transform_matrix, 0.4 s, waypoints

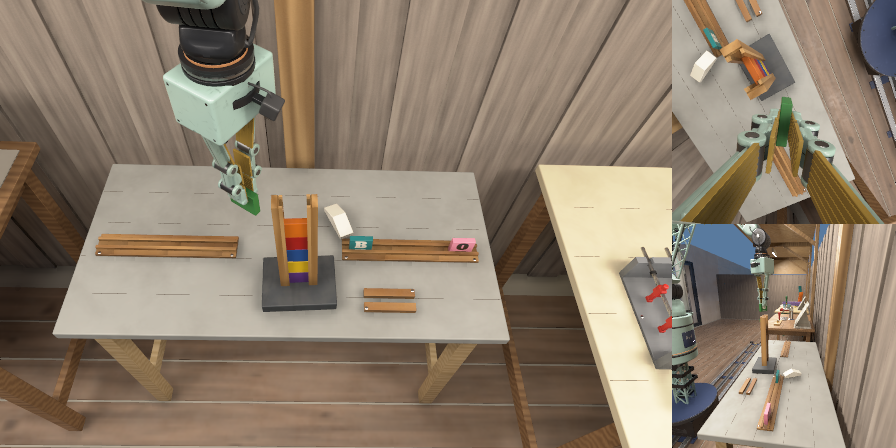R 731 -78 402, 0 1 -100, -82 57 1, 13. Base. Camera 232 -202 1017, 57 -4 -82, -2 -100 4
matrix: -0.568 -0.823 -0.001 0.731 -0.823 0.568 0.007 -0.078 -0.005 0.005 -1.000 0.402; gripper: 0.013
base: 0.000 0.000 0.000

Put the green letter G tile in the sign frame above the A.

matrix: -0.090 -0.996 0.003 0.744 -0.996 0.090 0.003 -0.123 -0.003 -0.003 -1.000 0.411; gripper: 0.000
